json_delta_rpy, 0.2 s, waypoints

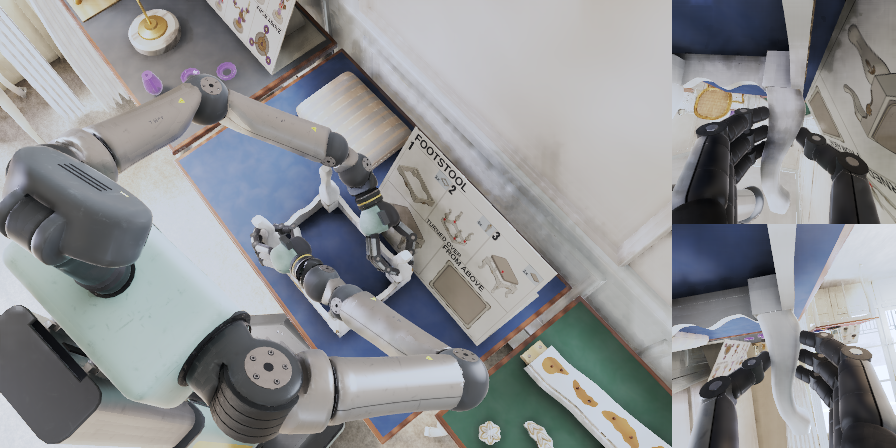R 316 93 102, 10 88 -47, -98 16 9, 26, tips 0 -22 144, 23 24 146, 0 22 147, -23 18 145. L 461 -183 101, -31 -83 -46, 95 -32 -6, 27, tips 0 22 144, 23 -25 147, 0 -23 146, -23 -22 146. Base. Camera 124 -416 1379, 23 30 -93, 67 -74 -7

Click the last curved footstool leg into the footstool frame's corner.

{"right": {"position": {"x": 0.1, "y": -2.6, "z": -0.2}, "rotation": {"roll": -0.3, "pitch": 0.4, "yaw": -0.6}, "grip": 0.23, "thumb": {"thumb_x": 0.0, "thumb_y": -0.8, "thumb_z": -0.1}, "index": {"index_x": 0.0, "index_y": 2.3, "index_z": 0.1}, "middle": {"middle_x": 0.0, "middle_y": 2.4, "middle_z": 0.2}, "ring": {"ring_x": 0.0, "ring_y": 2.2, "ring_z": 0.2}}, "left": {"position": {"x": 1.2, "y": 2.4, "z": 0.2}, "rotation": {"roll": -0.2, "pitch": 0.6, "yaw": -0.2}, "grip": 0.23, "thumb": {"thumb_x": 0.0, "thumb_y": 1.7, "thumb_z": -0.8}, "index": {"index_x": 0.0, "index_y": -2.3, "index_z": 0.6}, "middle": {"middle_x": 0.0, "middle_y": -2.3, "middle_z": 0.6}, "ring": {"ring_x": 0.0, "ring_y": -0.8, "ring_z": -0.1}}, "base": {"forward": -0.3, "left": 0.2, "turn_left": 0.0}}
